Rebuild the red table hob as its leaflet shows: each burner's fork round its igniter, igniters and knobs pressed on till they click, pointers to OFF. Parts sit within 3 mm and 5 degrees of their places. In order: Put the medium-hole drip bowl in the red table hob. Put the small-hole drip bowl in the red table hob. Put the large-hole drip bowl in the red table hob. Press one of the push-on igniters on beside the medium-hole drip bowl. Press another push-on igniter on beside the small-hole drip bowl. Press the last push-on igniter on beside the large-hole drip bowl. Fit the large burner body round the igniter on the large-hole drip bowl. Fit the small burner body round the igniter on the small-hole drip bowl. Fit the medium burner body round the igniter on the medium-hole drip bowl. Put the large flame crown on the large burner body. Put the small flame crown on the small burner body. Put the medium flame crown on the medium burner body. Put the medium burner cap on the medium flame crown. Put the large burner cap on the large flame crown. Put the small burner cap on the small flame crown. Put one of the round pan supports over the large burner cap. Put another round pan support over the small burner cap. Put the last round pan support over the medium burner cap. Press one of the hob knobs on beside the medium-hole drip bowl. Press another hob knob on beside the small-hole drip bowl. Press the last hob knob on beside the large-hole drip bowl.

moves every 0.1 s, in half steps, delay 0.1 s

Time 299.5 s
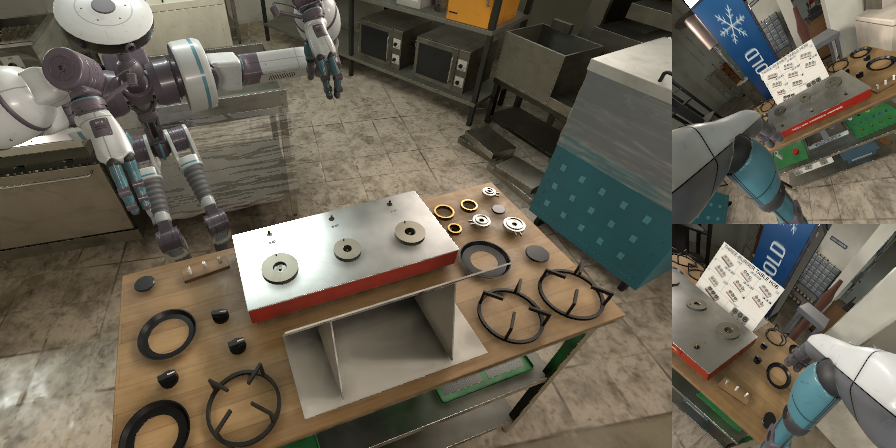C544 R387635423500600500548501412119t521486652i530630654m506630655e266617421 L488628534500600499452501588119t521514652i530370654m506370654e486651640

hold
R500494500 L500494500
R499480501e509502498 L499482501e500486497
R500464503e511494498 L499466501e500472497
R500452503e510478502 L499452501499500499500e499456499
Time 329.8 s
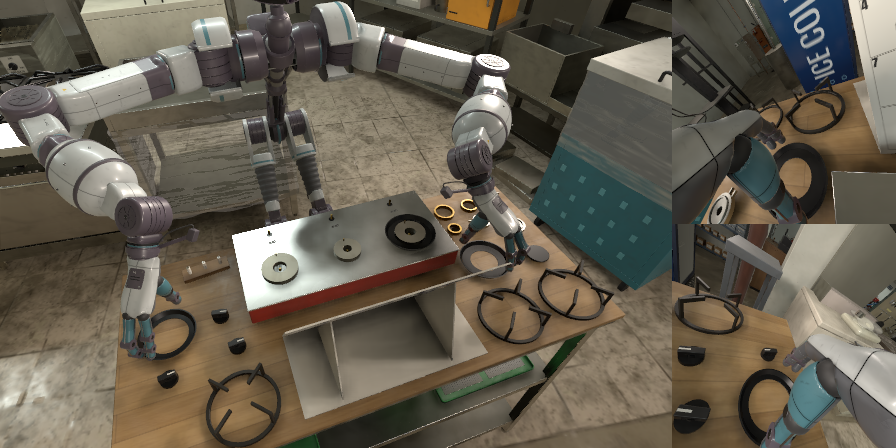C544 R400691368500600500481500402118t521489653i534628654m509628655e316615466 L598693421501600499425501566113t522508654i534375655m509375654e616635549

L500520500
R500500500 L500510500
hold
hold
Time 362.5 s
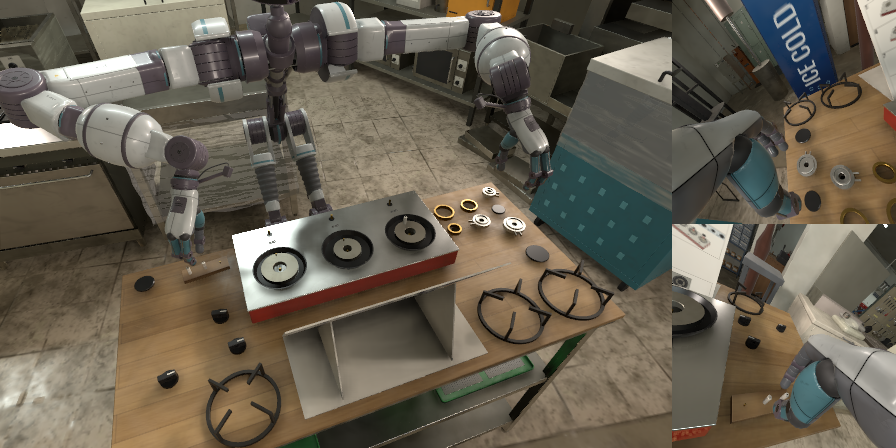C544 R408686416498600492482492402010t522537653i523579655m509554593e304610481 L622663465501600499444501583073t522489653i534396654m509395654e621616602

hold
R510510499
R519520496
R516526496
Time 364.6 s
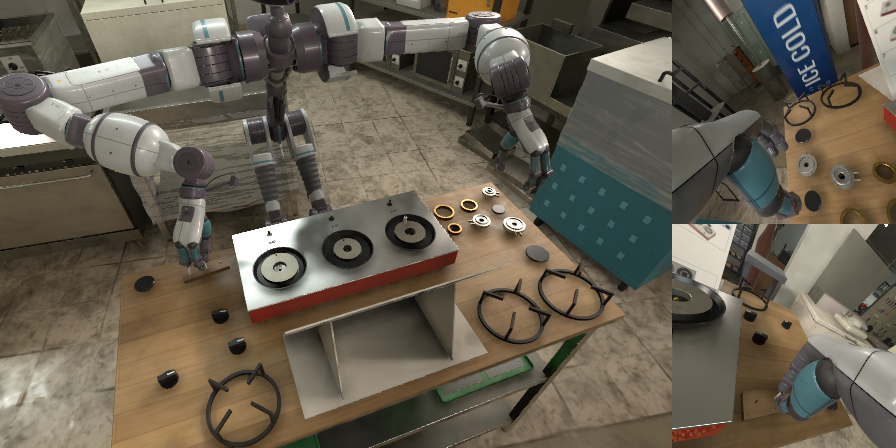C544 R410693416498600492482492402000t521544654i524571655m509554593e307612476 L622663465501600499444501583073t522489653i534396654m509395654e621617602

Rt501507498
Rm500500496
Rm500500496
Rm500500496
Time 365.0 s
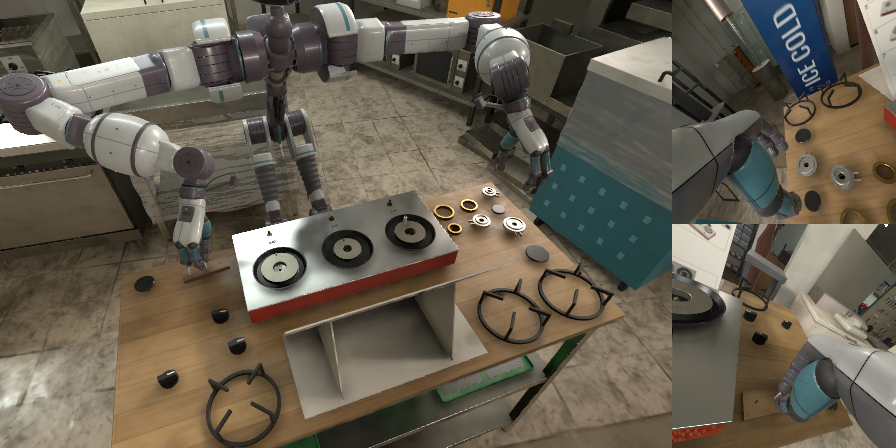C544 R410693416498600492482492402000t521545653i525570654m509554588e307612476 L622663465501600499444501583073t522489653i534396654m509395654e621617602

Rm500500496
hold
Rm500500496
hold
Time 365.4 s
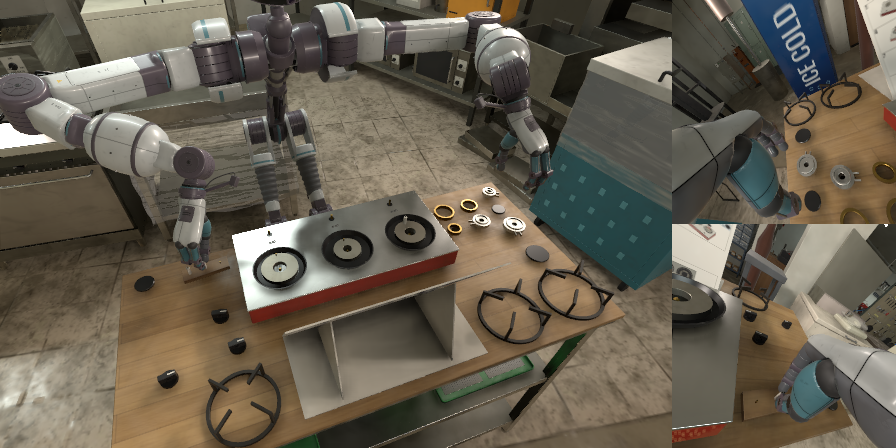C544 R410693416498600492482492402000t521545653i525570654m509554584e307612476 L622663465501600499444501583073t522489653i534396654m509395654e621617602

Rm500500497
R500498500m500501498
R500486500
R501472501m500502498
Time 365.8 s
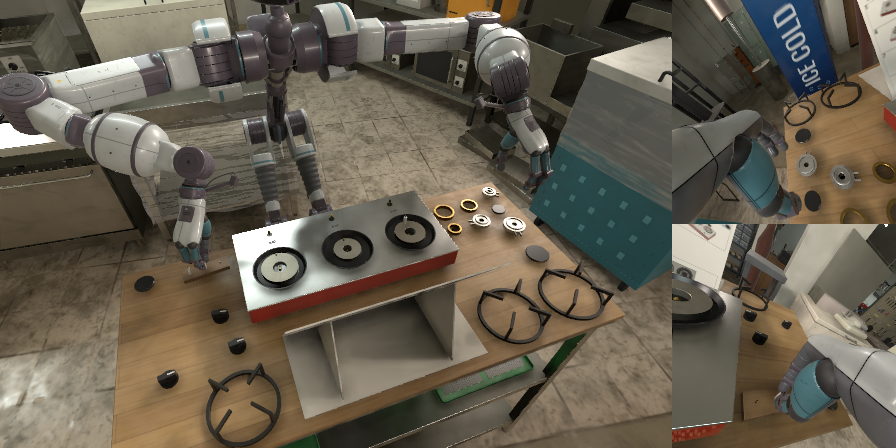C544 R410693416498600492482492402000t521545653i525570654m509555580e307612477 L622663465501600499444501583073t522489653i534396654m509395654e621617602

R507456502
R515446502
R541434503
R566428504
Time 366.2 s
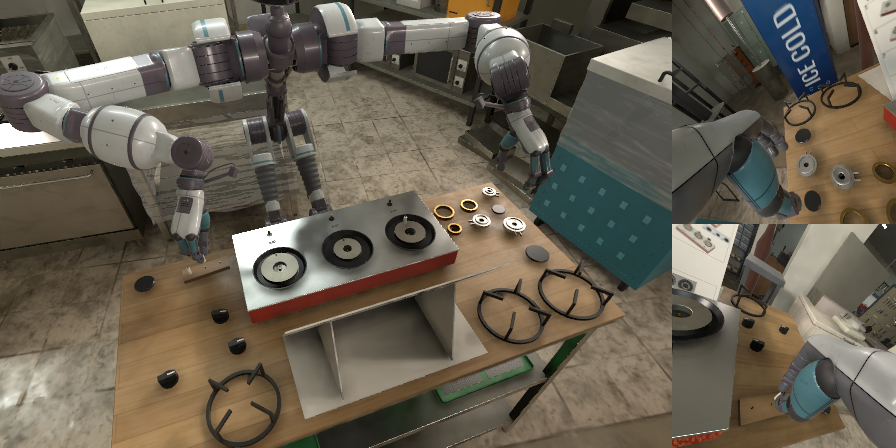C544 R413683416498600492481492402000t521545653i525570654m509556578e309609475 L622663465501600499444501583073t522489653i534396654m509395654e621617602

R589434505e571444426
R599446504e587438420
R604456507
R606464508
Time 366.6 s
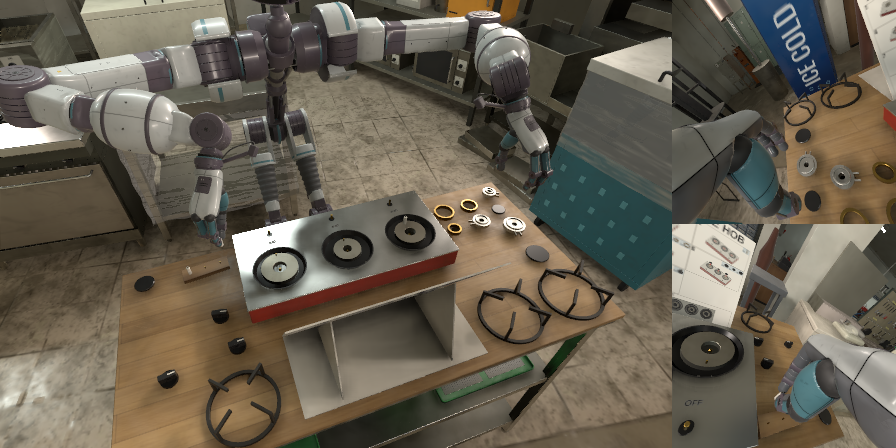C544 R431670417498600492482492402000t521545653i525570654m509556578e326597459 L622663465501600500444501583073t522489653i534396654m509395654e621617602

R607470507
R610476507e612458435
R611482509
R611484509
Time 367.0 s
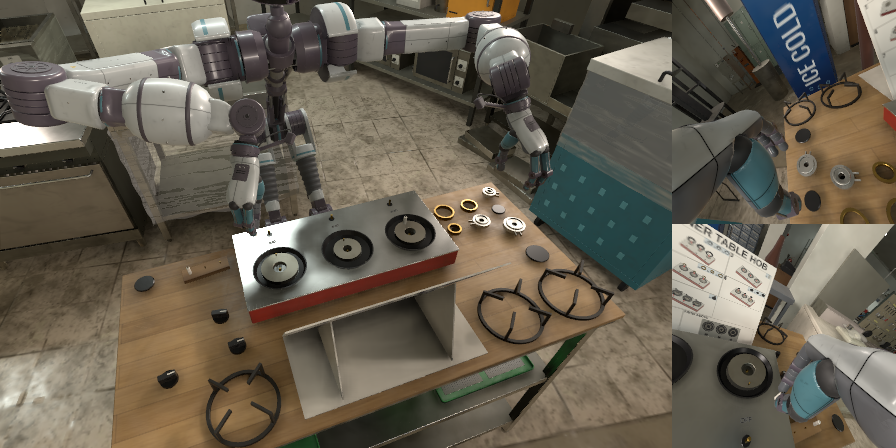C544 R454664419498600492482492402000t521545653i525570654m509556578e350589445 L622663465501600500444501583073t522489653i534396654m509395654e621617602

R611490509
R610494507e619484461
R610502507e617484468
R610506507
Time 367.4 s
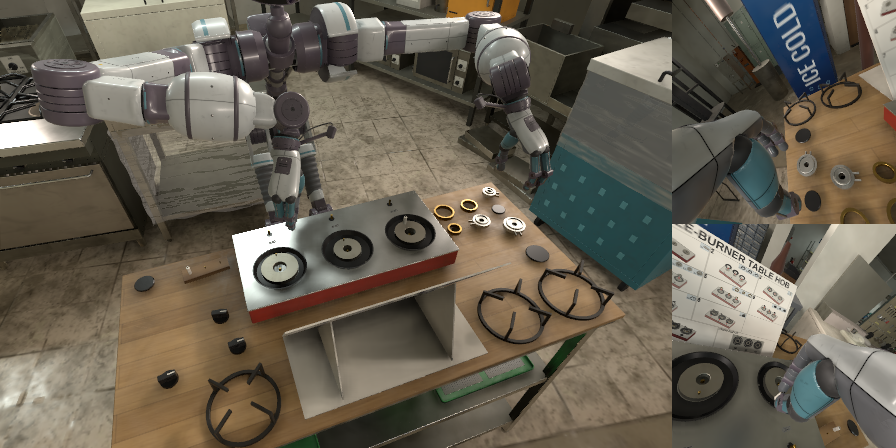C544 R477662421498600492481492402000t521545653i525570654m509556578e375586437 L622663465501600500444501583073t522489653i534396654m509395654e621617602

R606518508
R597528508
R571538506
R541538503
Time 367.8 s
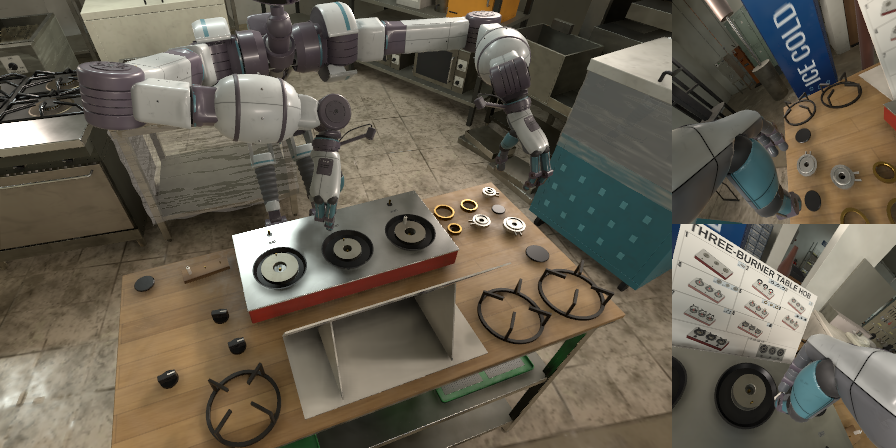C544 R499667423497600492482492402000t521545653i525570654m509556578e397588433 L622663465501600500444501583073t522489653i534396654m509395654e621617602

R514524501
hold
hold
R500500500
